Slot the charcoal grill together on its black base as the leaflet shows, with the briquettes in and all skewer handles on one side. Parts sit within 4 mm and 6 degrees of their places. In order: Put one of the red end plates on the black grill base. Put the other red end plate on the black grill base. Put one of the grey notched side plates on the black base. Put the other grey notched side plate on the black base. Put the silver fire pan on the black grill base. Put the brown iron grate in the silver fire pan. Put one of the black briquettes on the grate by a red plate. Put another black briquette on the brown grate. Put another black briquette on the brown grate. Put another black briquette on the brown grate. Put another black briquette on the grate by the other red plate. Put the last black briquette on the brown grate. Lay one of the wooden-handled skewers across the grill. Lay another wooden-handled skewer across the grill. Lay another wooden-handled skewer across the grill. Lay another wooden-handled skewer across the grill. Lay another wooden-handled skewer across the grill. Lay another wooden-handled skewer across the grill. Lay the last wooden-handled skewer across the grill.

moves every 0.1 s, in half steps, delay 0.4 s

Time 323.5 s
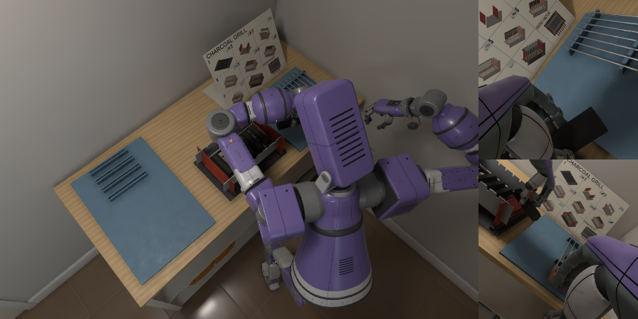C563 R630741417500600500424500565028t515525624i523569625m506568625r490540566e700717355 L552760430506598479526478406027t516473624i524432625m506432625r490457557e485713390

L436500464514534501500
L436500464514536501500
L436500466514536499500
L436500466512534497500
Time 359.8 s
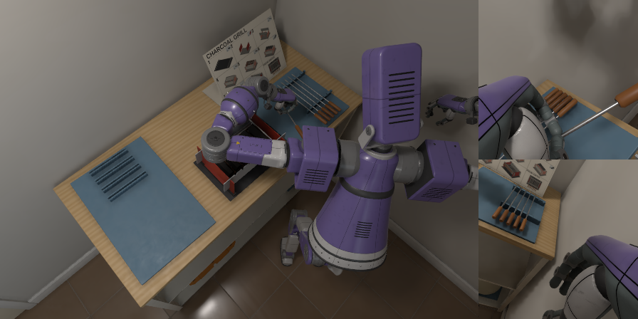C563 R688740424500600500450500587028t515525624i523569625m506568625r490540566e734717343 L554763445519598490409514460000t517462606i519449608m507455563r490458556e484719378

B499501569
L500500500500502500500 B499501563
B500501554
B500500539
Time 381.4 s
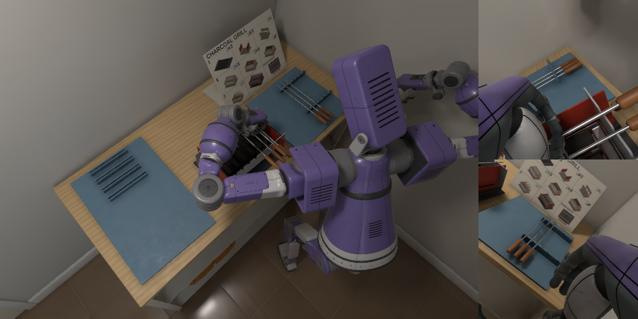C563 R658740446500600500424500565028t515525624i523569625m506568625r490540566e729717384 L520764418516599496427509432000t518462606i520449608m507455563r490457556e482716333

hold
L500500500498500500500
hold
L500502502
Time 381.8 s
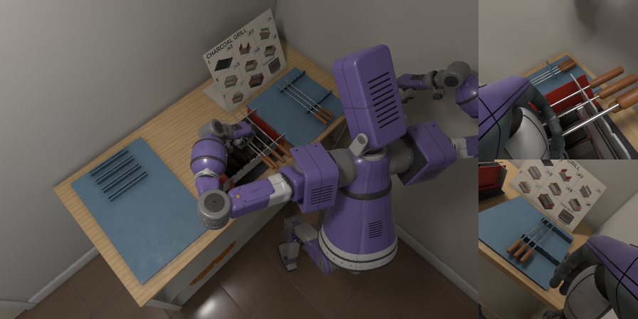C563 R658740446500600500424500565028t515525624i523569625m506568625r490540566e729717384 L511767408521598498428514432000t518462606i520449608m507455563r490457556e486713323

L500512502502500504500
L500524502507498505500
L500530500
L500528500502500502500t503490495i502511492
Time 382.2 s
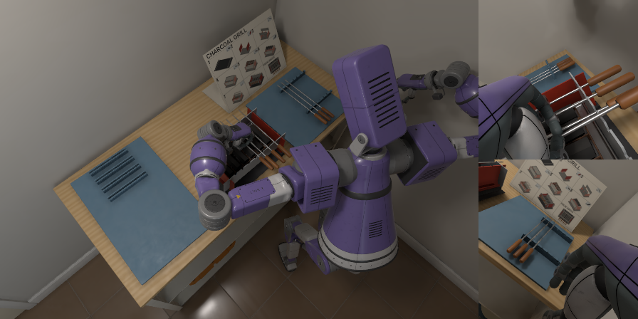C563 R658740446500600500424500565028t515525624i523569625m506568625r490540566e729717384 L511767408521598497428514432000t518462606i520449608m507455563r490457556e486713323

L500522500
L500518500
L500510500
hold
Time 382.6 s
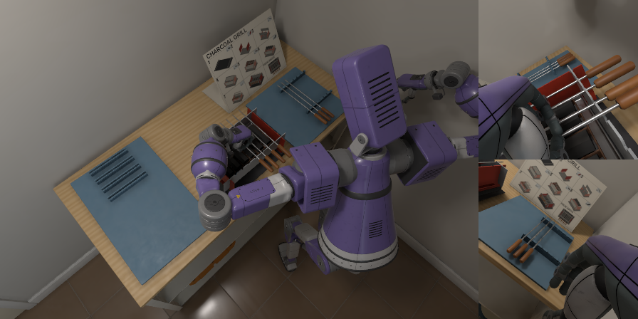C563 R658740446500600500424500565028t515525624i523569625m506568625r490540566e729717384 L511772408519598500428514432000t518462606i520449608m507455563r490457556e486713323

hold
Lt501495497i501506496
L500498500t500499500i500501500
Lt500501500i500499500
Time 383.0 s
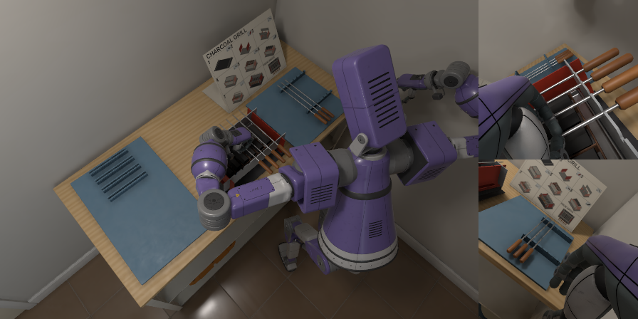C563 R658740446500600500424500565028t515525624i523569625m506568625r490540566e729717384 L511775408519598500428514432000t518462606i519449608m507455563r490457556e486713323

L500498500t500502500i500498500
L500498500t500503500i500497500
L500494500t500503500i499497500
L502478502t500508500i499490500m500501505r500502504
L507464507t500506500m500501506r500503506
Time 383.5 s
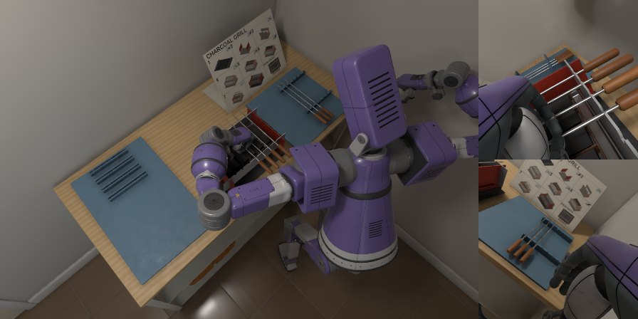C563 R658740446500600500424500565028t515525624i523569625m506568625r490540566e729717384 L511774408519598500428514432000t518463606i519448608m507455563r490457556e486713323

L529460531498500504500t500503500m500500506r500502508
L554468559495500509500m500500506
L572484577493500513500i500499499m500500505r500500504
L575498585493500513500m500500504
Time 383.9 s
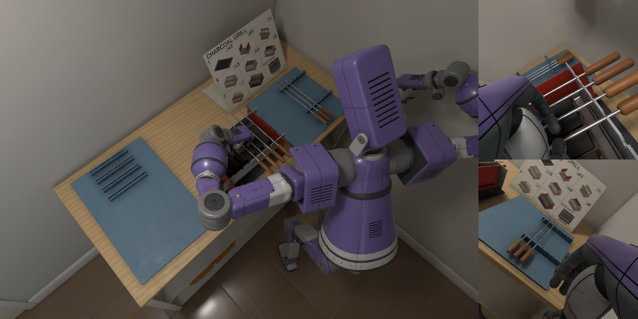C563 R658740446500600500424500565028t515525624i523569625m506568625r490540566e729717384 L511770409519598500428514432008t518470606i518439608m507456567r490459559e486713323

L577506585493498513500
L577508583493498513500
L579508585493500513500e500548639
L579510585495500513500
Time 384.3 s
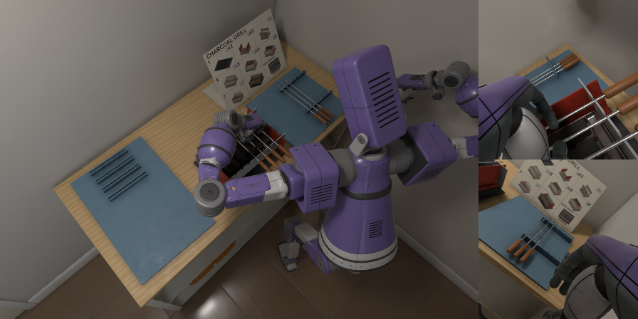C563 R658740446500600500424500565028t515525624i523569625m506568625r490540566e729717384 L524766423510599496427505432009t518470606i518436608m507456573r490460565e480720340

L579510583495500513500
L577510583493500513500
L577510585493500513500
L577512583495500513500e562504620
